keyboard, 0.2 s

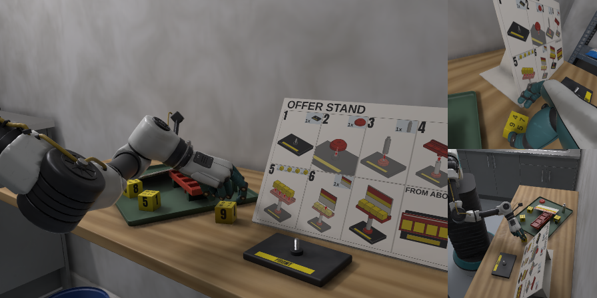R -10 362 991, 23 90 38, 95 -12 -29, 52, tips 15 13 124, 24 80 125, 6 80 125, -10 41 66, -21 39 59. Base. Camera 424, -1 25 97, 100 4 0

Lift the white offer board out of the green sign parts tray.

> a3 r10 w3 i1 j1 x24 thumb 0 6 0 index 0 -8 0 middle 0 -7 0
